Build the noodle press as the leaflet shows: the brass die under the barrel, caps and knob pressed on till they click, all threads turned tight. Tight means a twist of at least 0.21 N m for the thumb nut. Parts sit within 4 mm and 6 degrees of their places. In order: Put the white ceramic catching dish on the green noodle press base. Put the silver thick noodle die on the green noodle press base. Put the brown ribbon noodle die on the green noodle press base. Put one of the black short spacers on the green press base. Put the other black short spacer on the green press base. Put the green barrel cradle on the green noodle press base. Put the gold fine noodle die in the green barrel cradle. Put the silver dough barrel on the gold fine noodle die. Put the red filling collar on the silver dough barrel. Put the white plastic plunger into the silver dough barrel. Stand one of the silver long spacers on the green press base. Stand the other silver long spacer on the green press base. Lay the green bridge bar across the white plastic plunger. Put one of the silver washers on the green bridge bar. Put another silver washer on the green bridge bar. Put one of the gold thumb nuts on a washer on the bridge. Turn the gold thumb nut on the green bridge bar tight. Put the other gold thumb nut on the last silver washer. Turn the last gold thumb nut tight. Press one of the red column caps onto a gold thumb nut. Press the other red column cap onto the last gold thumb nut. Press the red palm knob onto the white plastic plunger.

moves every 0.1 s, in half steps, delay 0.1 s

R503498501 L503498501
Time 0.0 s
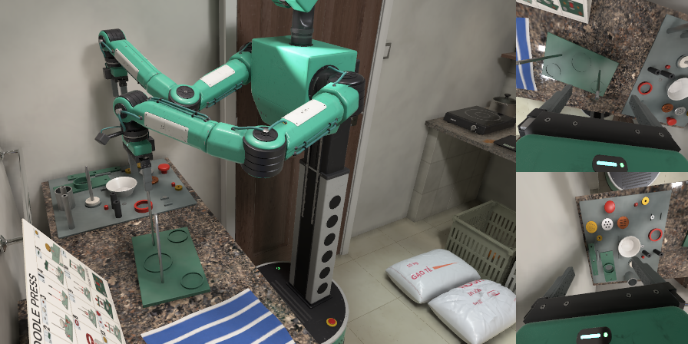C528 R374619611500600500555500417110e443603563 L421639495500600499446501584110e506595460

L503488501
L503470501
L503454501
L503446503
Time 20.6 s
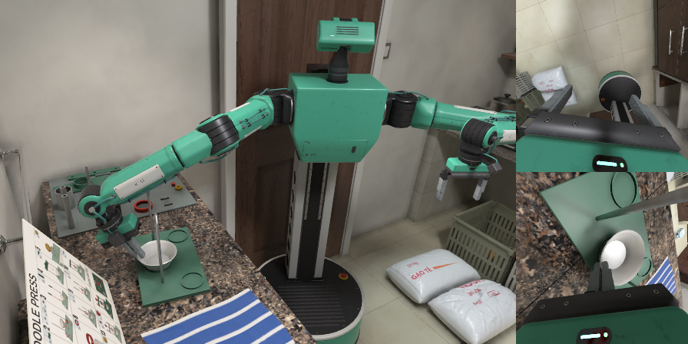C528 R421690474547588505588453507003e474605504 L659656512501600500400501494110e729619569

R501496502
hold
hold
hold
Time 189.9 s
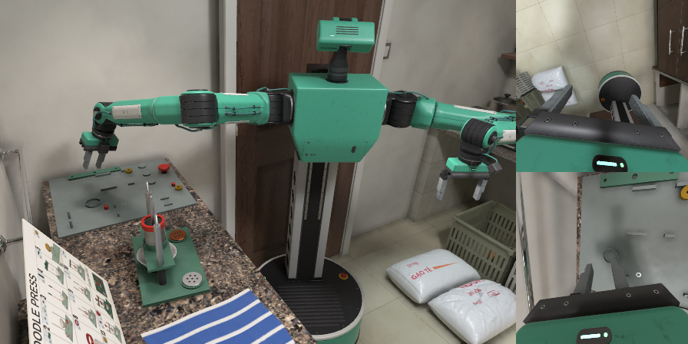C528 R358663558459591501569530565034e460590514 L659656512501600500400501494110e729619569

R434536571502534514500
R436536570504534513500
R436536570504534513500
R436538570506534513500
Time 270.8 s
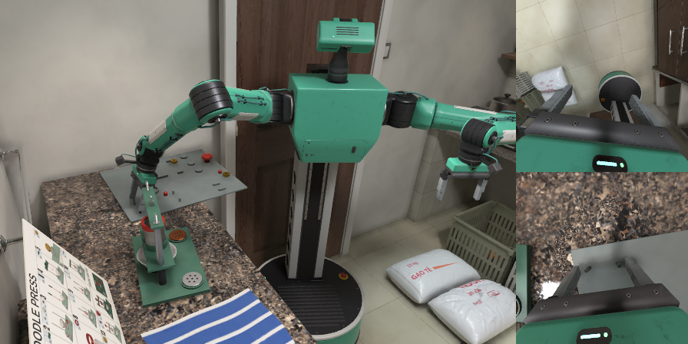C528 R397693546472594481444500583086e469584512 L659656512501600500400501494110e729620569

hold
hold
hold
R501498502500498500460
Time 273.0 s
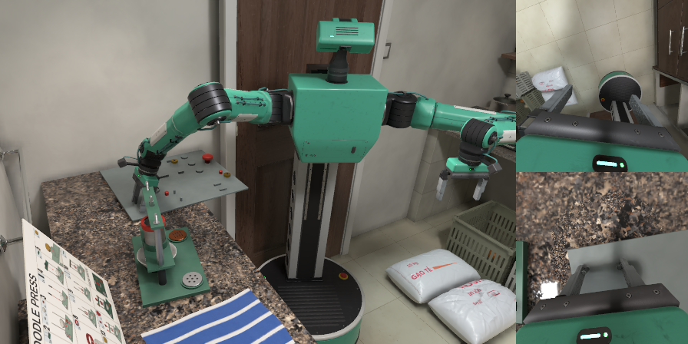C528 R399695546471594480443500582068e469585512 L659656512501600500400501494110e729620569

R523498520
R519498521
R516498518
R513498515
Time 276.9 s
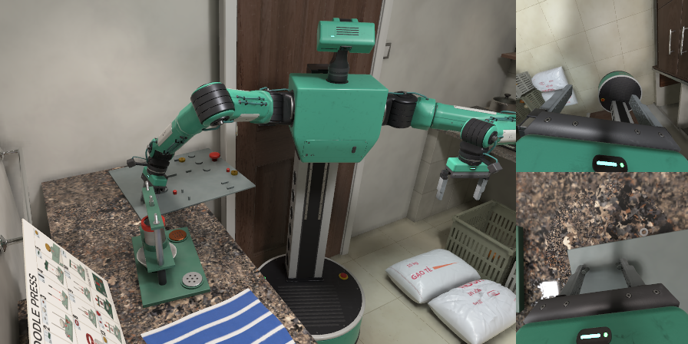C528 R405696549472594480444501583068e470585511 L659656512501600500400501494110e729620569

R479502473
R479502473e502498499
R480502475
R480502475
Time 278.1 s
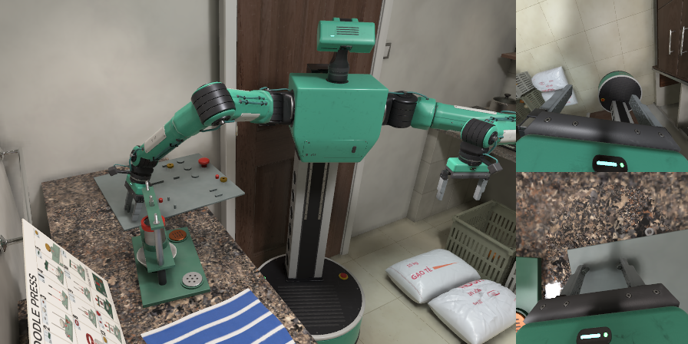C528 R394696535472594481444500583068e471585511 L659656512501600500400501494110e729620569

R490502488
hold
R497502497
R501502502
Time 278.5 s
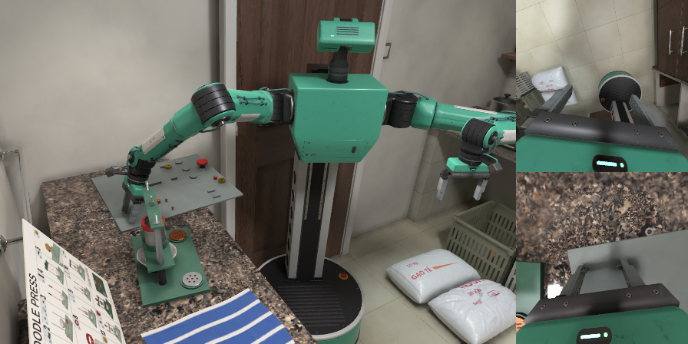C528 R393696533472594481444500583068e471586510 L659656512501600500400501494110e729620569

R506502506
R512502511e503496501
R515502514
R514502519500500500500
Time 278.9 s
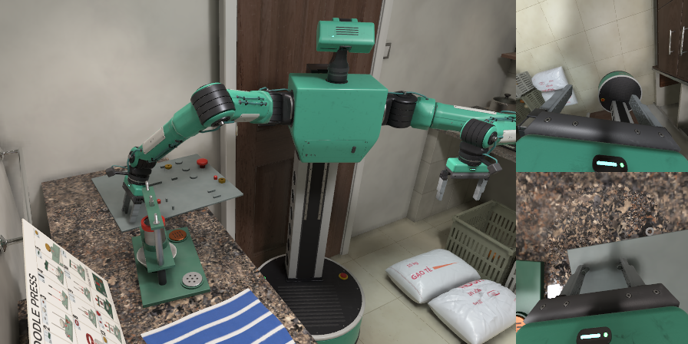C528 R394696533472594480443500582068e471585511 L659657512501600500400501494110e729620569

R511502515
R508502512
hold
hold
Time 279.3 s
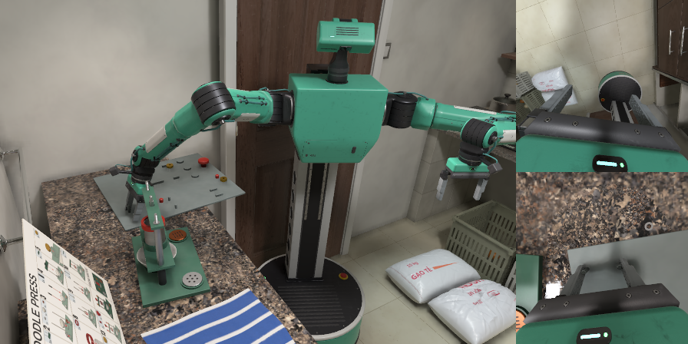C528 R396696535472594480443501582068e471585511 L659656512501600500400501494110e729620569

R501498502500500500500
hold
hold
hold
R501498502
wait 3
R501498502500500500515
hold
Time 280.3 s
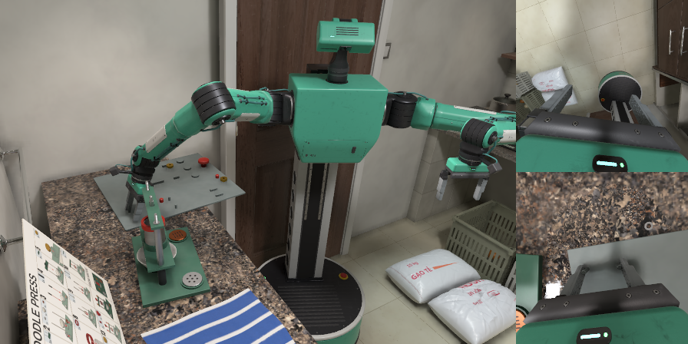C528 R396696535472594480443501582068e471585511 L659656512501600500400501494110e729620569

hold
hold
hold
R501490504500502500500
R502476506
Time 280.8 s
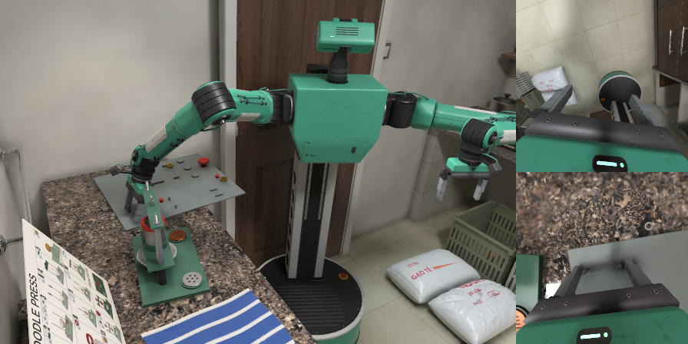C528 R396695535472594480443500582083e472584511 L659656512501600500400501494110e729620569

R495462510501500497500
R481454514505500494500
R460464519508500487500
R439482527513502481500
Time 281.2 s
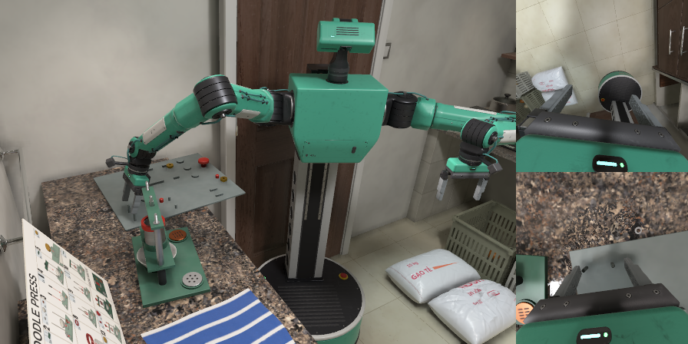C528 R393688537475595482443500582083e472580512 L659657512501600500400501494110e729620569

R429498533514502479500
R432508532512502479500
R441510531511504482500
R448508529512504484500
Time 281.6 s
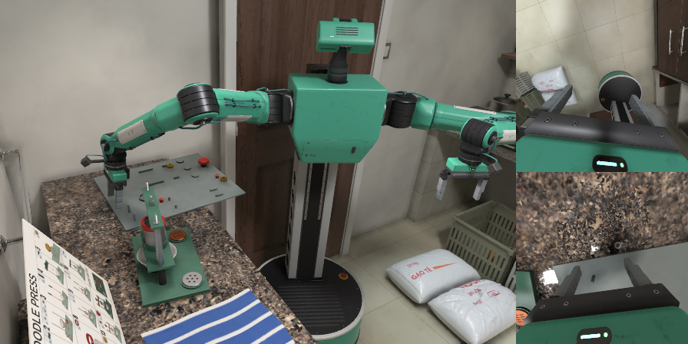C528 R378688543490599493445501583083e460587516 L659656512501600500400501494110e729620569

R457506522510502486500
R466504517507502489500
R480502510
R494500506
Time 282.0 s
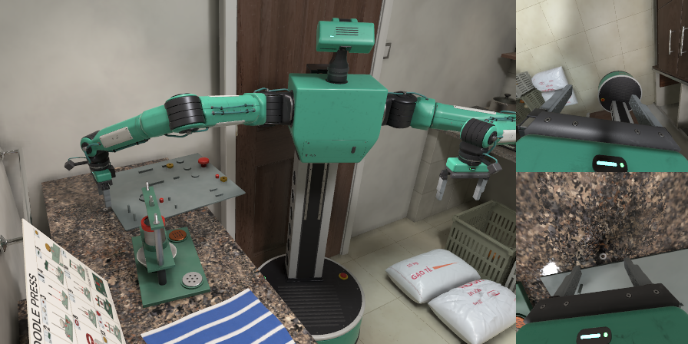C528 R369690548500600500447500584083e449596521 L659656512501600500400501494110e729620569

R501498502500500500500
hold
R503498501500500500460
R503510501500500500460
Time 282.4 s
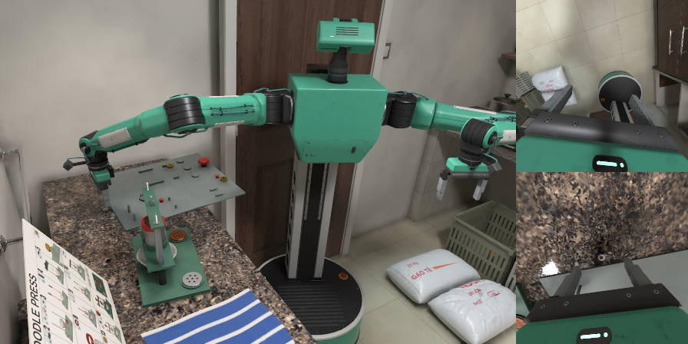C528 R369690548500600500447500585083e449597521 L659656512501600500400501494110e729620569

R503526501498500501460
R503536501498500501471
R503536501
R501524502
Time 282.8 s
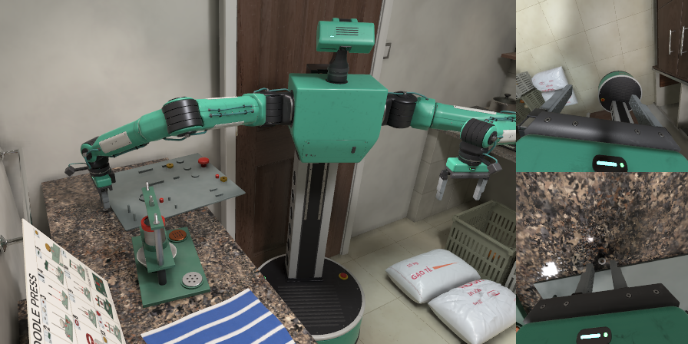C528 R369696548500600500447500584031e448599521 L659656512501600500400501494110e729620569

hold
R501500504
hold
hold
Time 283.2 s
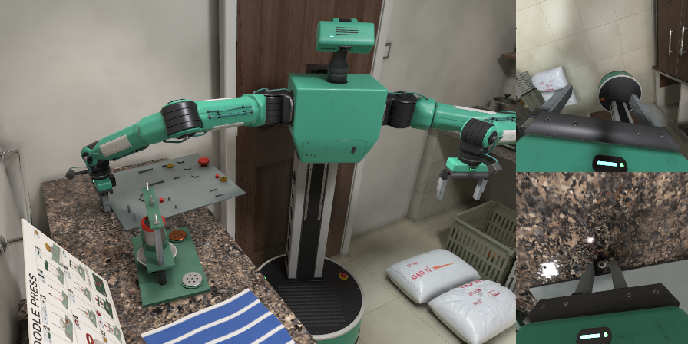C528 R369698548500600500446500584031e447601522 L659656512501600500400501494110e729620569

hold
hold
R503496501
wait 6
R501500502
R501504502
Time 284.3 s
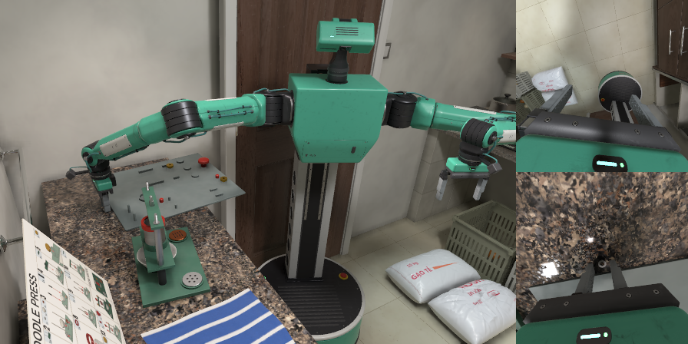C528 R370698548500600500446500584031e447600521 L659656512501600500400501494110e729620569

R501506502
R501508502
R501508502
R501498502
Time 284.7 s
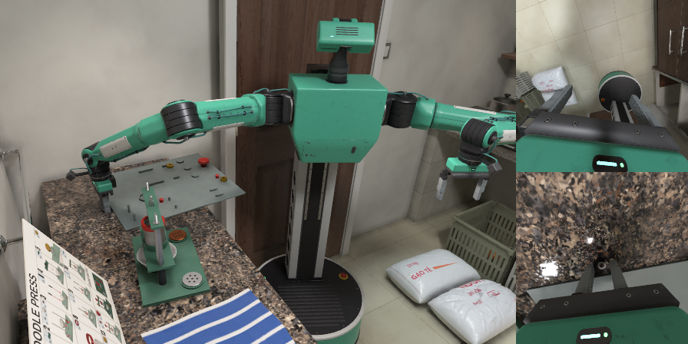C528 R369700548500600500446500584031e446601522 L659656512501600500400501494110e729620569

hold
hold
hold
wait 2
R501498502500500500497
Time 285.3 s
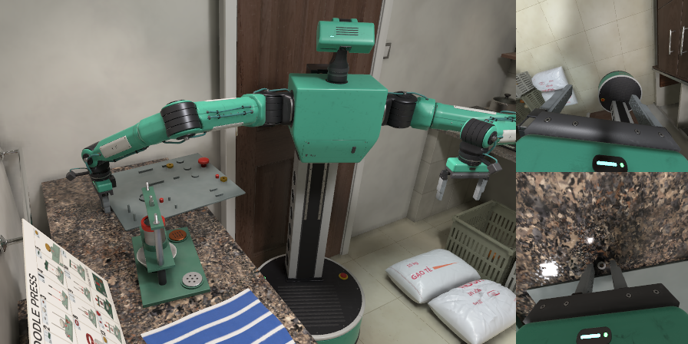C528 R369700548500600500447500584031e446601522 L659656512501600500400501494110e729620569

hold
R501498502500500500497
hold
R503498501500500500497
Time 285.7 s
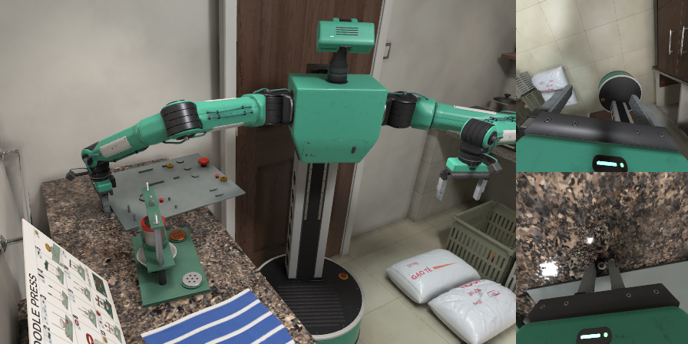C528 R369700548500600500446500584025e446601522 L659656512501600500400501494110e729620569

hold
R501498502500500500497
hold
R501498502500500500497
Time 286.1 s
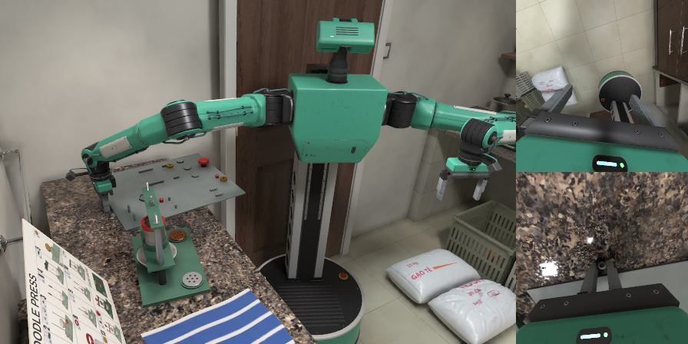C528 R369700548500600500446500584019e446602522 L659656512501600500400501494110e729620569

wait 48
R501500502
hold
hold
hold
hold
R501500502500500500497
hold
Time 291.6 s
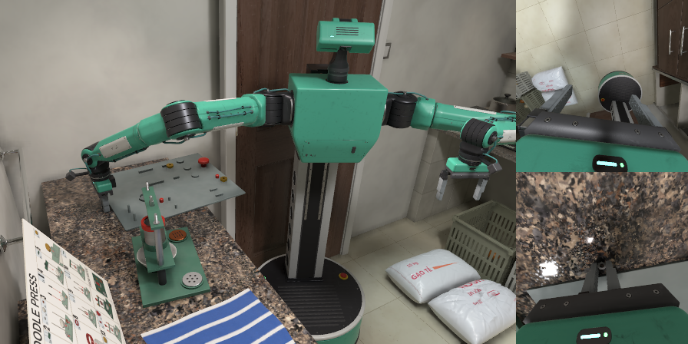C528 R369700548500600500446500584015e446602522 L659656512501600500400501494110e729620569

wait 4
R501490504
R501478504
R503472501
R503474501
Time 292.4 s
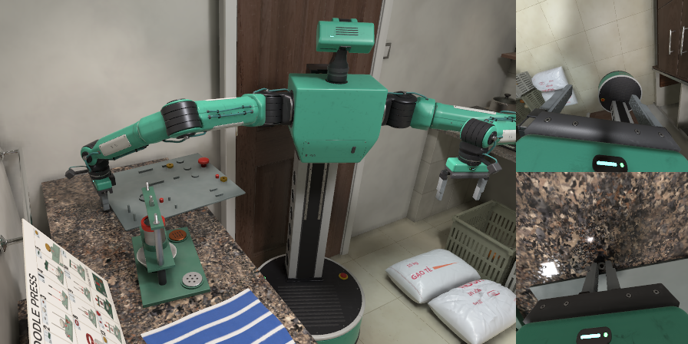C528 R369697548500600500446500584015e447600522 L659656512501600500400501494110e729620569

R501484502
hold
hold
hold
hold
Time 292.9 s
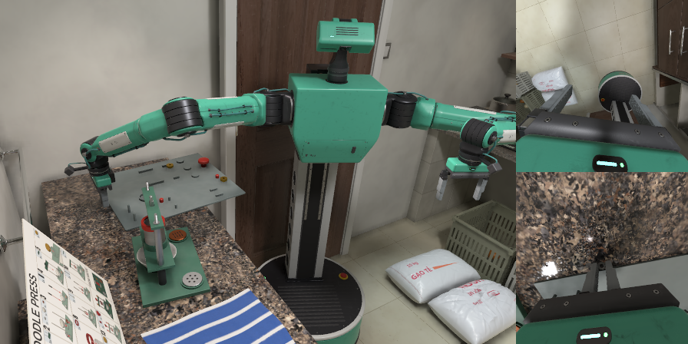C528 R369695548500600500446500584015e448599521 L659656512501600500400501494110e729620569

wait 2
R503478501
R503454501
R504432499
R506418498
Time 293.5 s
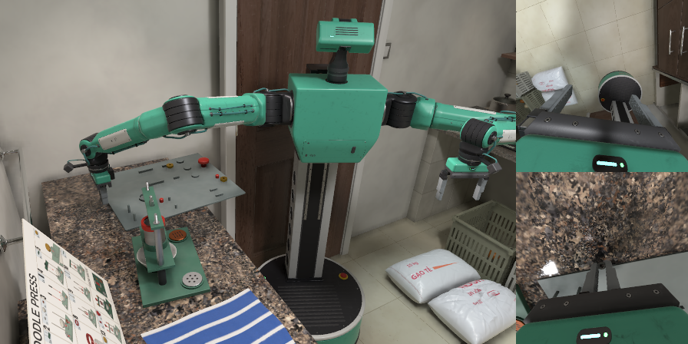C528 R369690548500600500446500584015e449596521 L659656512501600500400501494110e729620569

R512406492
R521398481500502500500
R537402470500504500500
R548412458500504500500
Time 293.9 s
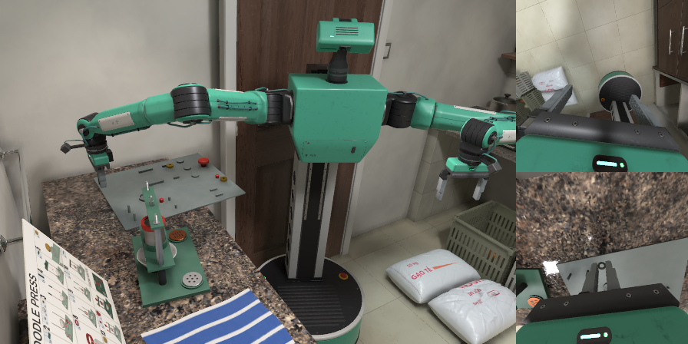C528 R372670545500600500447500585015e456587519 L659656512501600500400501494110e729620569

R557424449500506500500
R564434442499506498500
R567444439501506497500
R570452436502508499500
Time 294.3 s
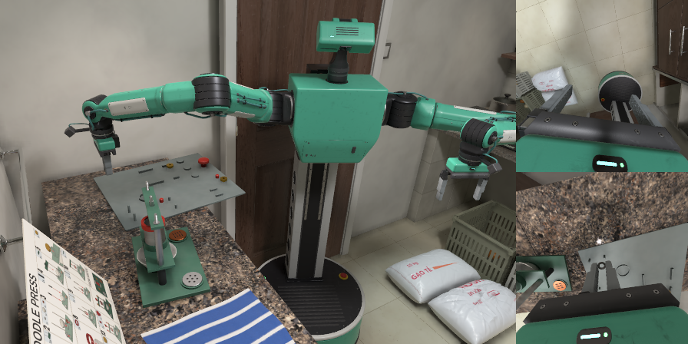C528 R384653534500600500451500587015e471578513 L659656512501600500400501494110e729620569

R573454433500508500500
R573454433499508498500
R571454434499506498500
R571454434499506498500
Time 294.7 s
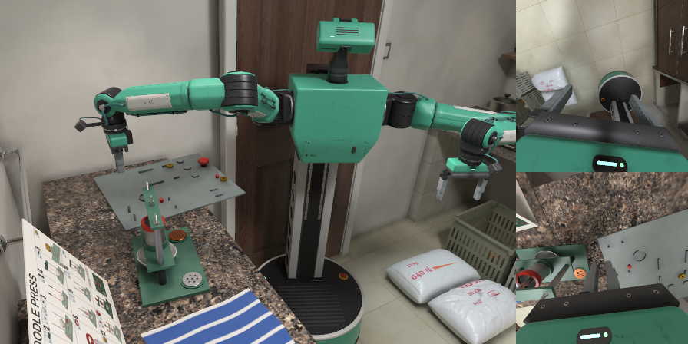C528 R400643520500600500456500590015e490575508 L659657512501600500400501494110e729620569

R571456434499508498500
R570462434500508500500
R565474440500506500500
R555486449499504498500
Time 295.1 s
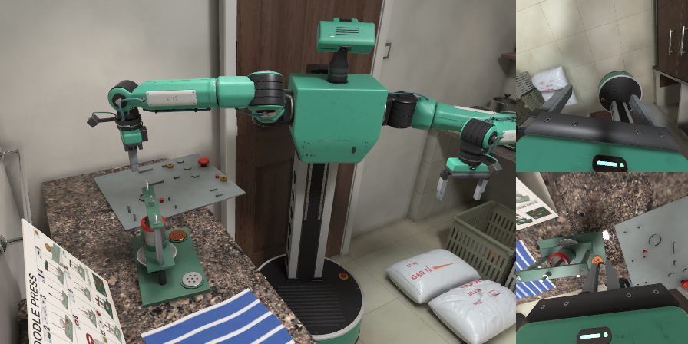C528 R415634505500600500461500592015e508574506 L659656512501600500400501494110e729620569

R537504465499504498500
R519518481
R506516494
hold
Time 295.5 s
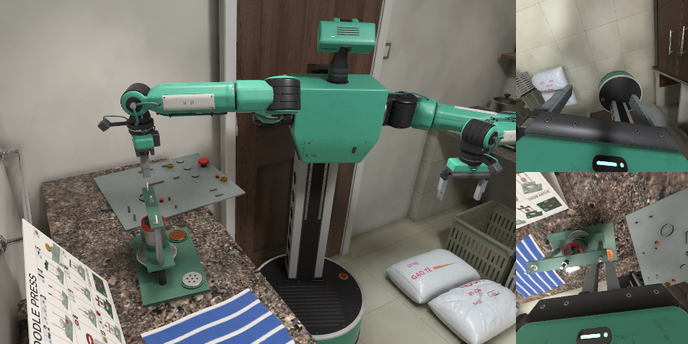C528 R425634496500600501464500593015e516576505 L659657512501600500400501494110e729620569

hold
hold
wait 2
R497500503
hold
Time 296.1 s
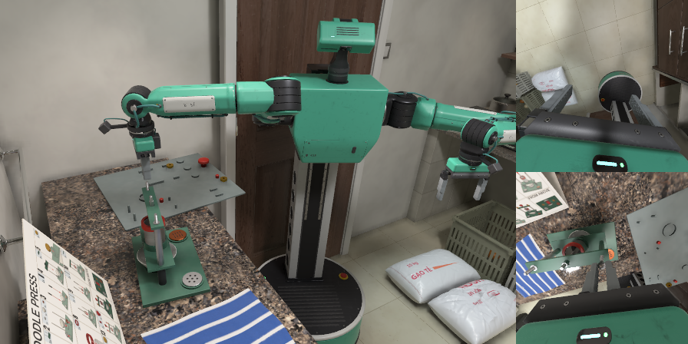C528 R425635496501600500464500593015e516577505 L659657512501600500400501494110e729620569

hold
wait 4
R499502503
R501506502
R501508502
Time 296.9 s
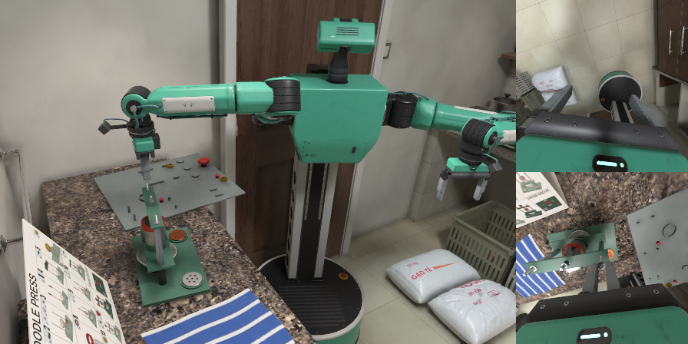C528 R425635496501600500464500593015e516577505 L659657512501600500400501494110e729620569

R501508502
R499506503
R499506503
hold
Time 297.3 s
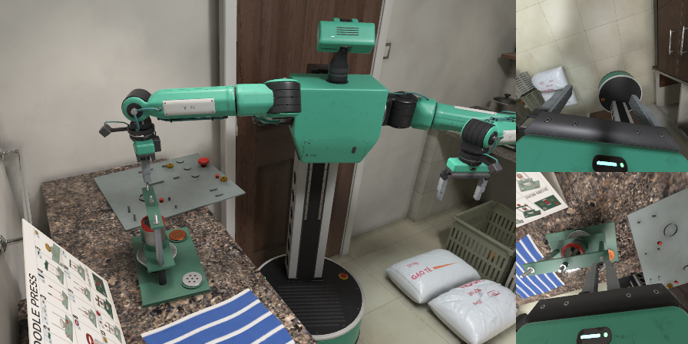C528 R425637496501600500464500593015e516578505 L659657512501600500400501494110e729620569

hold
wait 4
R499500503
R501504502
R501508502
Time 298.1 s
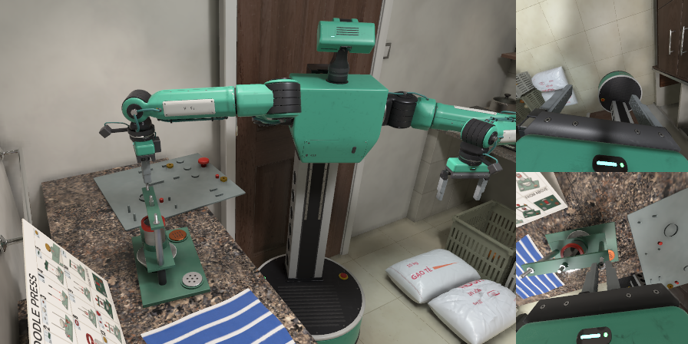C528 R425638496501600500464500593015e516578505 L659657512501600500400501494110e729620569

R499508503
R499508503
R499510504
R499510503
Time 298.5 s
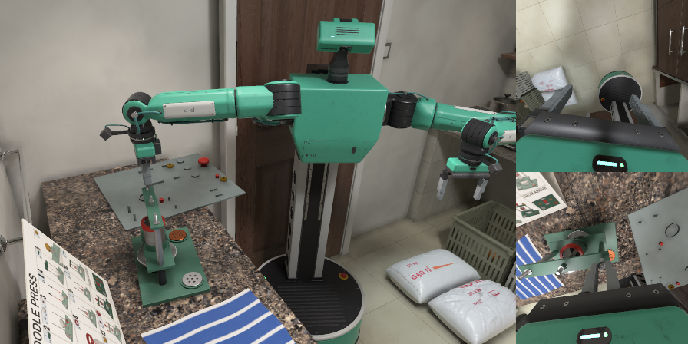C528 R425639496501600500464500593015e516579504 L659657512501600500400501494110e729620569

R499508503
R499508503
R501508502
R501508502
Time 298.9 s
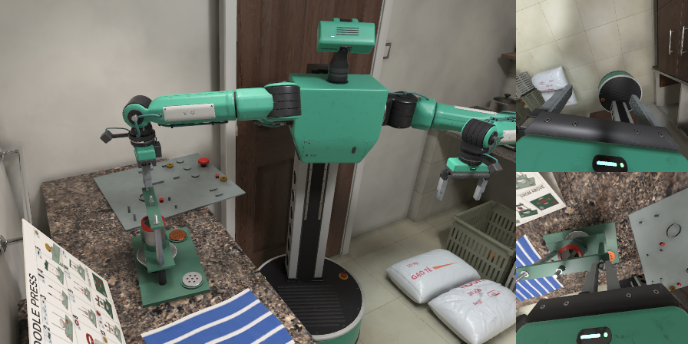C528 R425642496501600500464500593015e516580504 L659657512501600500400501494110e729620569

R499508503
R499508503
R499508503
R499508504
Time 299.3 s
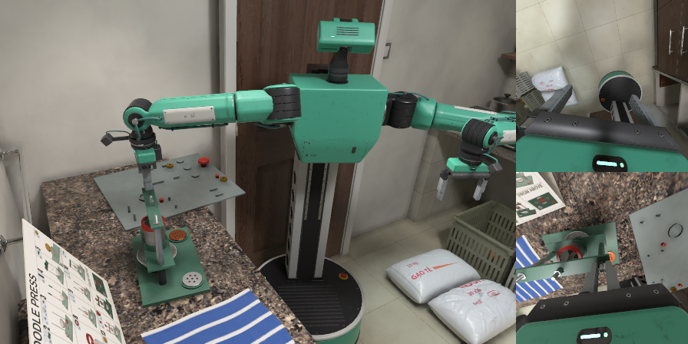C528 R425644496501600500463500593015e516581503 L659657512501600500400501494110e729620569

R499508504
R499508503
R499508503
R499498503
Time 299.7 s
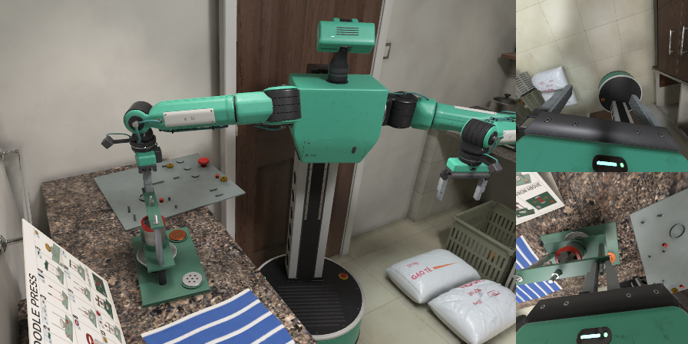C528 R425645496500600500463500593015e516582503 L659656512501600500400501494110e729620569

hold
hold
hold
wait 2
R499500503500500500519
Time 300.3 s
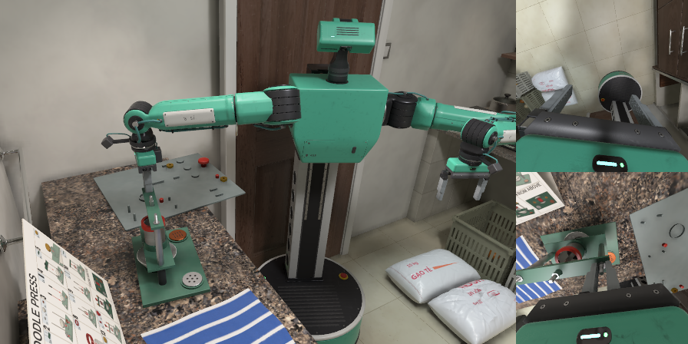C528 R425645496501600500464500593015e516582503 L659657512501600500400501494110e729620569

hold
hold
hold
R501494502
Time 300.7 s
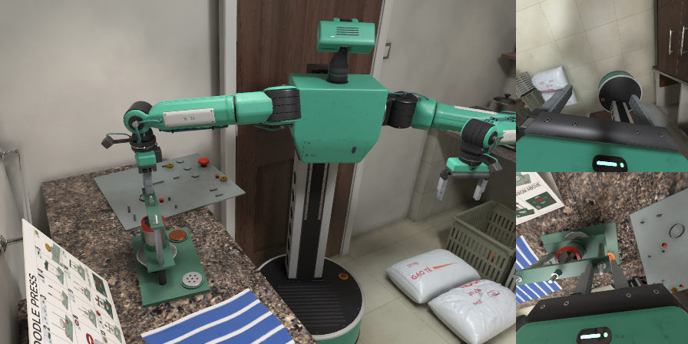C528 R425645496501600500464500593034e516582503 L659656512501600500400501494110e729620569

R501478502
R498462507
R496448520
R491448538500498500500
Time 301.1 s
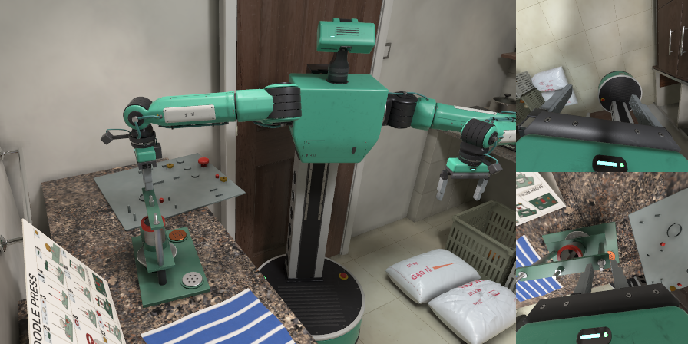C528 R425641496500600500464500593034e516580504 L659657512501600500400501494110e729620569

R485476566500496500500
R481512588500494500500
R477532595500494500500
R477538595500494500500
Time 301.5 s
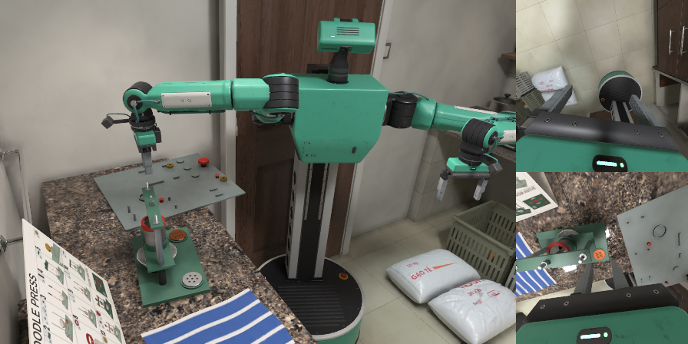C528 R422636509500600500461500592034e514575506 L659657512501600500400501494110e729620569

R479540595502492499500
R479540595502492499500e456492506
R479540595500494500500
R480538596500494500500
